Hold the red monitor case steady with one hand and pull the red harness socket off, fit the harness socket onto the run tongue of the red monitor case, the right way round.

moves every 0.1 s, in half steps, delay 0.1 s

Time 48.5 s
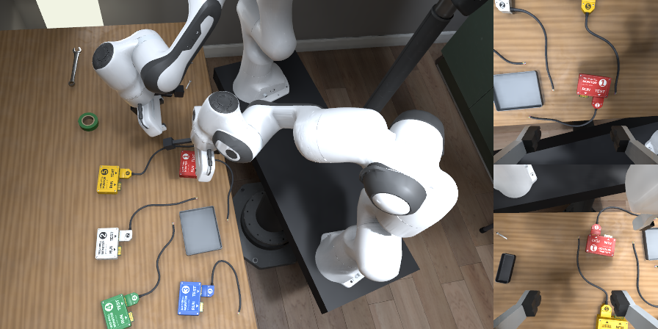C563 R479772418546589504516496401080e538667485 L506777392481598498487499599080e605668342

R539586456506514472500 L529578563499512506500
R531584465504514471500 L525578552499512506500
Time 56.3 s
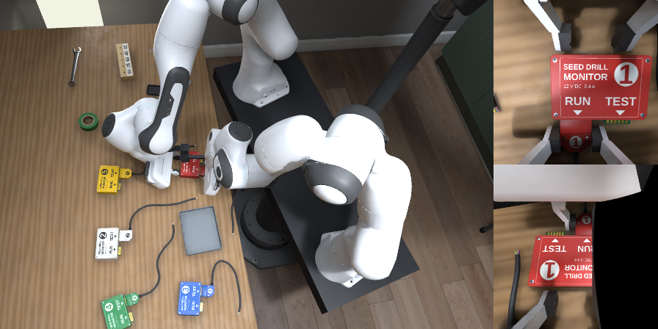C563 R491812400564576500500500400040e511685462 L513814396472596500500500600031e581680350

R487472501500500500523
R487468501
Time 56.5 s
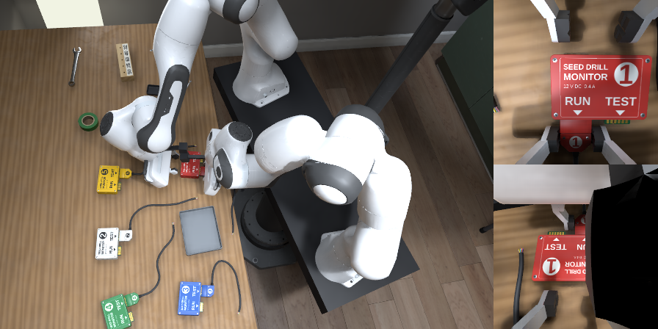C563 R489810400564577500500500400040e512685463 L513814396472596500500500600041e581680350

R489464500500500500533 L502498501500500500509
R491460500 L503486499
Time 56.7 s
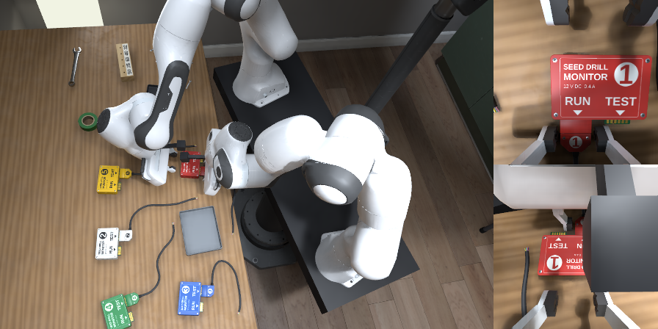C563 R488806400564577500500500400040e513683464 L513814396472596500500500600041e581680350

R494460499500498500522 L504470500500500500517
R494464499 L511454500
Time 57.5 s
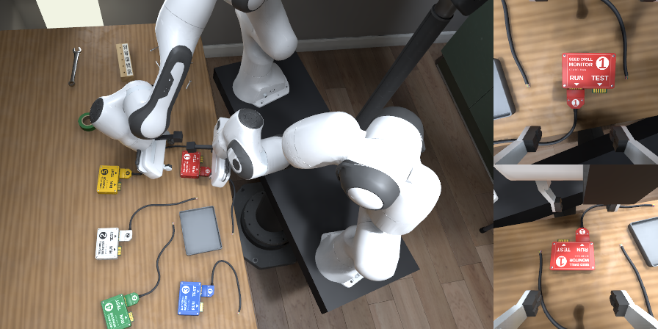C563 R486795400564577500500500400079e517679468 L518796396472596500500500600078e597671345

L502496501
hold
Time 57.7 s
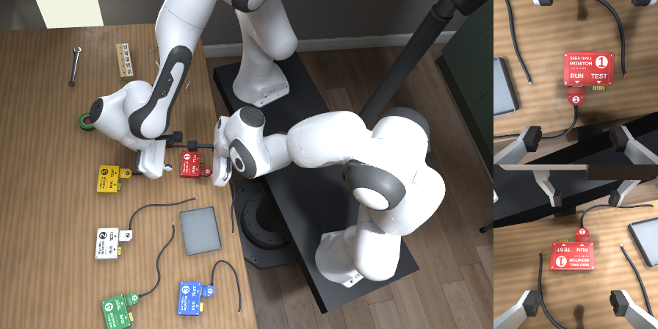C563 R486795400564576500500500400079e517679468 L519795396472596500499500600078e599670345

L500500500
hold
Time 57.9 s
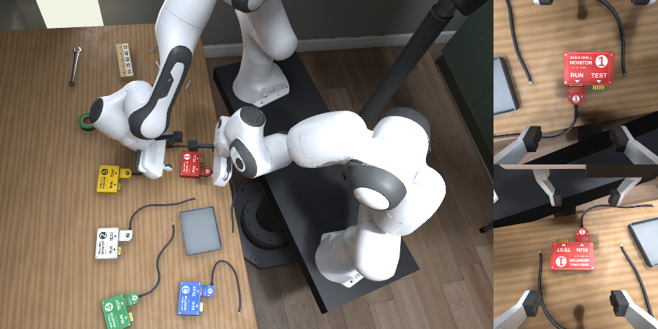C563 R486795400564576500500500400079e517679468 L519795396472596499499500600078e599670344

hold
hold
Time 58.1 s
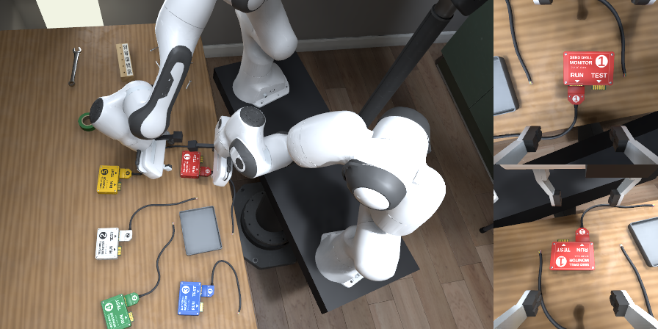C563 R486795400564576500500500400079e517679468 L519795396472596499499500600078e599670344

hold
hold
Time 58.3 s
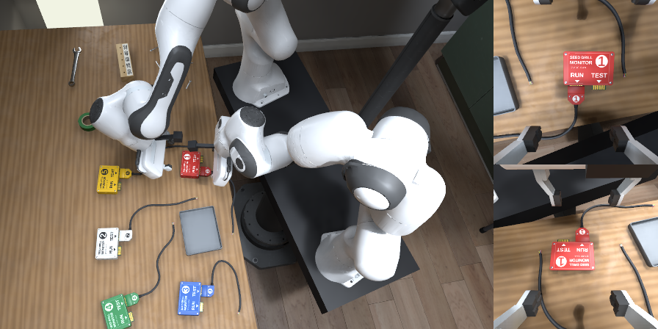C563 R486795400564576500500500400079e517679468 L519795396472596499499500600078e599670345

hold
hold
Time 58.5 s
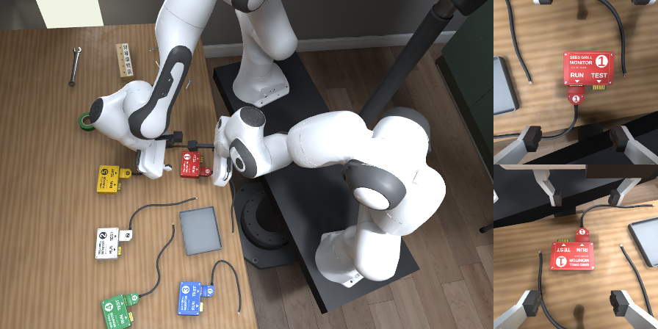C563 R486795400564576500500500400079e517679468 L519795396472596499499500600078e599670345

done
